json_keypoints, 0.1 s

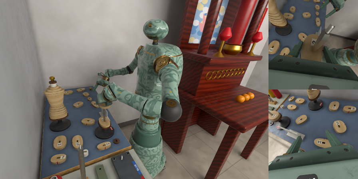R 448 -151 946, 49 58 -65, 76 -65 1, 82. L 404 187 1045, 21 -70 -68, -96 -28 0, 70. Base. Camera 413 944 1485, -23 -88 -42, -97 22 8
{"right": {"points": [388.5, -220.3, 1023.6, 408.8, -117.8, 945.6, 486.8, -183.9, 946.1]}, "left": {"points": [378.8, 270.7, 1127.4, 360.5, 174.0, 1045.3, 447.1, 199.6, 1045.5]}, "base": [0.0, 0.0, 0.000]}

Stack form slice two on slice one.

{"right": {"points": [388.4, -220.3, 1023.6, 408.8, -117.7, 945.6, 486.8, -183.8, 946.1]}, "left": {"points": [378.8, 270.5, 1074.2, 362.8, 174.5, 991.8, 445.5, 199.2, 992.2]}, "base": [0.0, -0.1, 0.000]}
